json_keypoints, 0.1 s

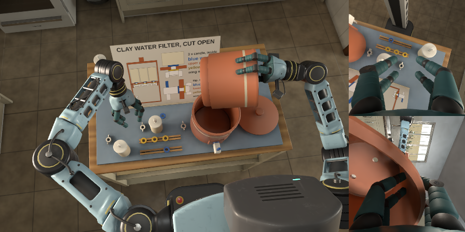R 479 -82 1247, 15 99 6, -5 -6 100, 0, tips 18 -7 129, 19 9 130, -19 9 130, -19 -7 129. L 434 280 1024, -43 -13 -89, -30 95 0, 36, tips 18 26 131, 19 -27 131, -19 -26 131, -19 26 131. Base. Camera 116 150 1941, 32 -3 -95, -11 -99 0
{"right": {"points": [461.9, -200.4, 1239.6, 479.9, -81.3, 1237.0, 478.9, -82.4, 1257.0], "thumb": [18.5, -7.2, 128.7], "index": [18.6, 9.0, 129.9], "middle": [-18.6, 9.0, 130.2], "ring": [-18.6, -7.2, 129.5]}, "left": {"points": [485.3, 295.7, 1131.0, 425.4, 306.4, 1023.8, 442.2, 252.8, 1023.8], "thumb": [18.4, 25.8, 131.3], "index": [18.6, -26.5, 130.8], "middle": [-18.6, -26.0, 131.0], "ring": [-18.6, 26.2, 130.9]}, "base": [0.0, 0.0, 0.000]}

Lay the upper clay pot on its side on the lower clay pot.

{"right": {"points": [422.2, -177.6, 1176.9, 438.4, -62.3, 1207.6, 436.5, -68.8, 1226.5], "thumb": [18.9, 10.4, 119.3], "index": [17.6, -19.6, 110.1], "middle": [-19.6, -18.5, 111.7], "ring": [-19.6, 22.8, 108.9]}, "left": {"points": [484.4, 295.7, 1131.4, 424.6, 306.5, 1024.2, 441.4, 253.0, 1024.1], "index": [18.6, -27.0, 130.8], "middle": [-18.6, -25.8, 131.0], "ring": [-18.6, 26.8, 130.9]}, "base": [0.0, -0.1, -0.001]}
